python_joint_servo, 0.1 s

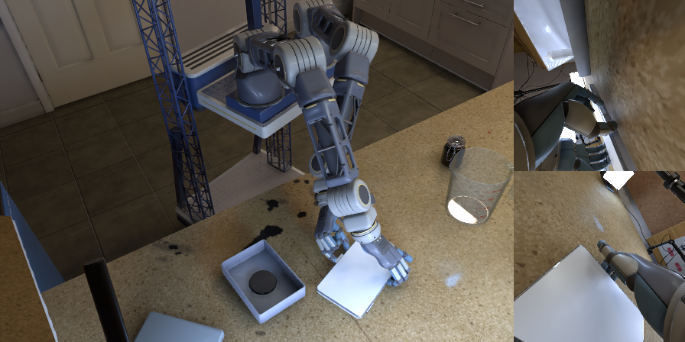R joints 27 63 2 72 48 20 -73, 826 -377 4, -5 -1 -100, 100 6 -5, 0, tips 54 80 67, 19 69 88, 4 71 93, -12 69 89. L joints -31 73 29 72 24 -24 -106, 725 -405 13, 72 -3 -69, -2 100 -6, 22, tips 13 -15 104, 13 -62 106, 6 -37 62, -8 -34 56. Torso joints 560. Camera 1105 -976 909, -56 49 -67, 71 70 -8
right.servo_j([0.472, 1.107, 0.029, 1.265, 0.844, 0.347, -1.268])
right.gripper.move(0.000)
right.move_thumb(0.054, 0.080, 0.067)
right.move_index(0.019, 0.069, 0.088)
right.move_middle(0.004, 0.071, 0.093)
right.move_ring(-0.012, 0.069, 0.089)
left.servo_j([-0.547, 1.272, 0.511, 1.249, 0.413, -0.420, -1.849])
left.gripper.move(0.022)
left.move_thumb(0.013, -0.015, 0.104)
left.move_index(0.013, -0.062, 0.106)
left.move_middle(0.006, -0.037, 0.062)
left.move_ring(-0.008, -0.034, 0.056)
torso.move(0.560)

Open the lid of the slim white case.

right.servo_j([0.481, 1.109, 0.037, 1.282, 0.848, 0.337, -1.277])
right.move_thumb(0.055, 0.080, 0.066)
right.move_index(0.019, 0.063, 0.087)
right.move_middle(0.004, 0.069, 0.093)
right.move_ring(-0.011, 0.058, 0.087)
left.servo_j([-0.428, 1.347, 0.677, 1.278, 0.168, -0.537, -1.728])
left.gripper.move(0.027)
left.move_thumb(0.005, -0.013, 0.104)
left.move_index(0.012, -0.069, 0.106)
left.move_middle(0.005, -0.037, 0.062)
left.move_ring(-0.008, -0.035, 0.055)
